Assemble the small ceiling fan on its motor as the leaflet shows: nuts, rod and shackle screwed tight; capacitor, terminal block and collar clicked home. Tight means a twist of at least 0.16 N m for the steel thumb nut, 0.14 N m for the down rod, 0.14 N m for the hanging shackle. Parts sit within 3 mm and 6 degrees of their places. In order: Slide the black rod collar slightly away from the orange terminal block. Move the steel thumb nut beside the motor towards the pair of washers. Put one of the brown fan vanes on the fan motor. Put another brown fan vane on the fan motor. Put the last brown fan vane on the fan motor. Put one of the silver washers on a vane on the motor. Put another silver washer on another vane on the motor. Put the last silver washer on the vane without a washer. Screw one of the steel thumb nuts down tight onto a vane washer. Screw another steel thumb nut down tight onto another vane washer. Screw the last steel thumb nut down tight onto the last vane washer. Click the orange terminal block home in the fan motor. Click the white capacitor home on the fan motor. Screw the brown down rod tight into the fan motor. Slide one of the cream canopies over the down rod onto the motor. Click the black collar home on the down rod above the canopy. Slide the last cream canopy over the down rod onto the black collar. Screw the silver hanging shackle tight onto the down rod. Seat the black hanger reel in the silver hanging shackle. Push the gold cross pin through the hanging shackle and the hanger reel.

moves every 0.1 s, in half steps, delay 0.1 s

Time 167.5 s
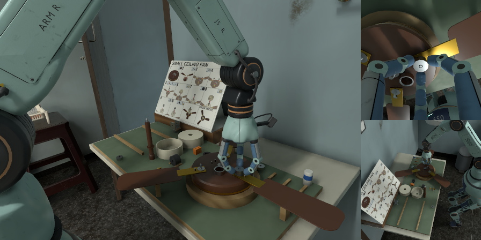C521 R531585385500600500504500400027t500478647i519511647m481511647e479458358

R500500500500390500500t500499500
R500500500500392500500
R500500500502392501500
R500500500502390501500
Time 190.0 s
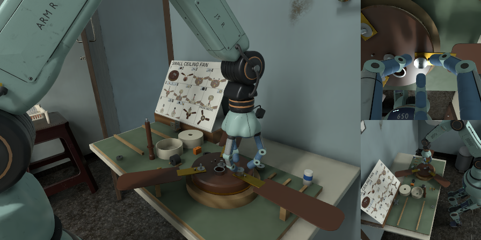C521 R533579387500600500531500405035t500475647i522513646m478513646e477457358

R532490536500418500500
R531496535502416501500
R529500534502418501500
R528504533500416500500
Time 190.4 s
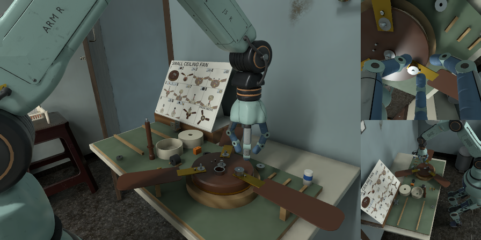C521 R540577395499600500584501446035t500475647i522513646m478513646e481462361

R529508531501416498500
R527512530503416500500
R526514529502418501500
R524518527500418500500
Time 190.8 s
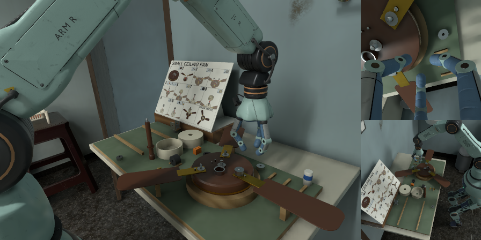C521 R545579401499600500600501499035t500475647i522513646m478513646e485468365

R521524528500418500500
R521528528501416498500
R524532527501416498500
R524536524500418500500
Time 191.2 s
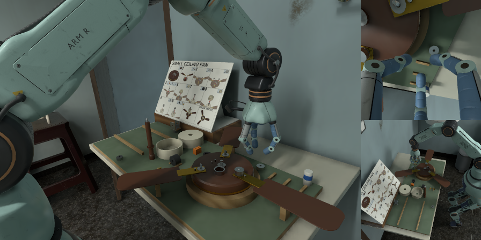C521 R550584407500600500582500557035t500475647i522513646m478513646e490475369

R521542525502426501500
R516538521502440501500
R510520510501468498500
R503506503501490498500
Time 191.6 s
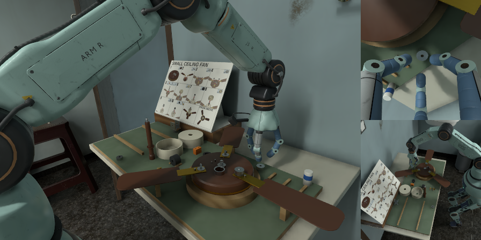C521 R555592412499600499545501589035t500475647i522513646m478513646e494483372

R498500499
R498500499500500500500
R500504500
R498518499
